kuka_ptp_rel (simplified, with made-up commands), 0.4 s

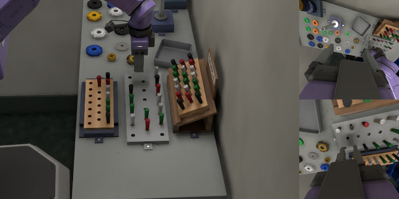R joints 135 -11 23 89 2 -55 51, 514 -47 87, 0 -1 -100, -6 -100 1, 27. L joints 140 2 21 53 20 -108 50, 603 159 338, 0 0 -100, 0 -100 0, 94. Torso joints 686. Base. Camera 377 -1230 1082, 11 71 -69, 99 -12 3

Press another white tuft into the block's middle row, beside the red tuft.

R: PTP_REL {A1 -10.78, A2 -2.65, A3 -2.25, A4 -15.40, A5 1.23, A6 -5.36, A7 0.06}
L: PTP_REL {A1 0.28, A2 0.03, A3 0.01, A4 0.37, A5 -0.07, A6 0.17, A7 0.00}
